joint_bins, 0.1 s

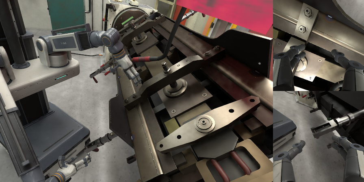R joints 13 58 219 59 -97 -70, 538 -73 481, -17 91 -37, 80 35 49, 71, tips 0 -45 146, 12 43 146, -12 44 147. L joints 0 110 49 -20 -84 -27, 595 251 863, 42 33 -84, -85 46 -24, 71, tips 0 44 145, 12 -44 147, -12 -44 147. Torso joints 399. Camera 921 -345 1273, -36 73 -58, 83 53 16

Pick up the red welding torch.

128 128 128 128 128 128 145 128 128 128 128 128 128 128 128 128 132 129 123 129 129 139 143 128 128 128 128 128 128 128 128 128 128
